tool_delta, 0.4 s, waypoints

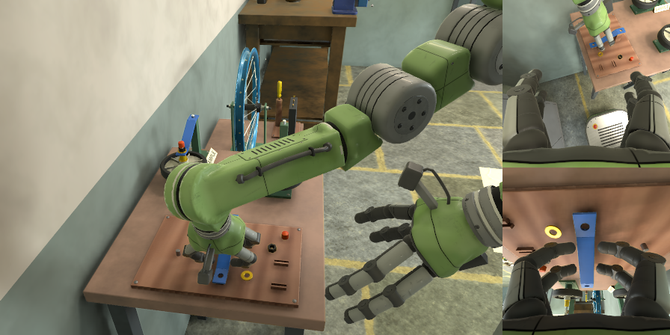R -55 541 505, 7 91 41, -99 0 15, 28, tips 18 -21 131, 18 23 131, -18 23 131, -18 -23 131. L 137 376 338, -65 70 28, 44 5 90, 126, tips 18 74 147, 18 -74 147, -18 -74 147, -18 74 147. Base. Camera 1333, -1 56 83, 100 1 0

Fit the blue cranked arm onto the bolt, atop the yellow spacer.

R500500501500500500490t500503500i500492500m500492500r500508500 L500500500500500500500 B500500500
